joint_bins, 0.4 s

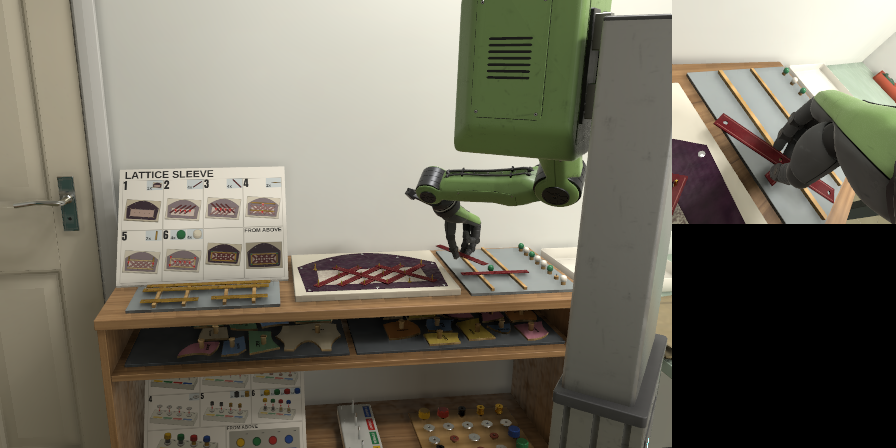R joints -7 37 93 -103 112, 315 -499 71, -4 -6 -100, -40 -92 7, 15, tips 14 31 125, 23 62 125, 6 61 126, -10 41 62. Torso joints 874. Base. Camera -197 869 548, 52 -81 -27, -84 -54 0

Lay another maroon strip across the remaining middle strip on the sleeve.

128 128 128 128 128 1 128 128 128 128 128 128 128 128 128 128 128 128 128 128 128 172
